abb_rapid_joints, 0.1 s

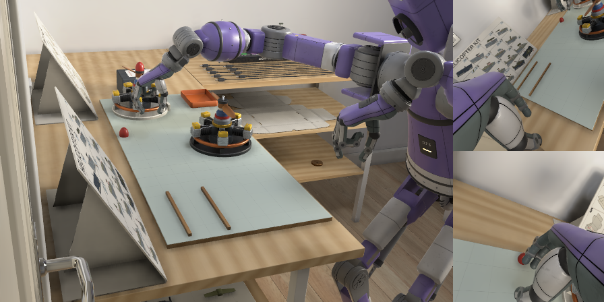R joints 129 81 -91 76 71 -63 40, 539 -594 104, 2 7 -100, 77 -64 -3, 36, tips 15 21 124, 24 72 125, 6 73 125, -10 41 66. L joints 150 51 -95 121 99 -61 23, 462 70 214, 0 0 -100, -65 76 0, 18, tips 15 -25 125, 15 -70 126, 6 -44 74, -10 -40 66. Torso joints 312. Base. Camera 1300 679 675, -58 -70 -43, -79 62 6
T_ROB_R: MoveAbsJ [128.8,81.3,-91.4,76.2,70.9,-62.8,40.0], vmax, fine, tool0;
T_ROB_R: g_MoveTo 36.3;
T_ROB_R: Set_thumb [15.0,21.2,124.3];
T_ROB_R: Set_index [23.7,71.9,125.3];
T_ROB_R: Set_middle [6.4,73.2,125.1];
T_ROB_R: Set_ring [-9.9,40.6,65.7];
T_ROB_L: MoveAbsJ [150.5,51.4,-94.9,120.7,98.6,-60.6,23.2], vmax, fine, tool0;
T_ROB_L: g_MoveTo 17.5;
T_ROB_L: Set_thumb [15.0,-24.6,124.5];
T_ROB_L: Set_index [14.9,-70.3,125.8];
T_ROB_L: Set_middle [6.1,-43.9,74.2];
T_ROB_L: Set_ring [-9.8,-40.1,65.8];
Set_torso [311.7];
Set_base [0.0,0.0,0.0];

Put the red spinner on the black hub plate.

T_ROB_R: MoveAbsJ [125.6,72.0,-92.7,63.5,64.4,-62.8,50.8], vmax, fine, tool0;
T_ROB_R: g_MoveTo 38.1;
T_ROB_R: Set_thumb [14.9,19.3,124.3];
T_ROB_R: Set_index [23.7,73.7,125.3];
T_ROB_R: Set_middle [6.4,74.4,125.0];
T_ROB_R: Set_ring [-9.9,40.1,66.0];
T_ROB_L: MoveAbsJ [150.4,51.4,-94.9,120.7,98.7,-60.5,23.2], vmax, fine, tool0;
T_ROB_L: g_MoveTo 17.2;
T_ROB_L: Set_thumb [14.9,-24.7,124.5];
T_ROB_L: Set_index [14.7,-69.7,125.8];
T_ROB_L: Set_middle [5.9,-43.3,73.7];
T_ROB_L: Set_ring [-9.8,-40.3,65.1];
Set_base [-0.1,0.1,0.0];
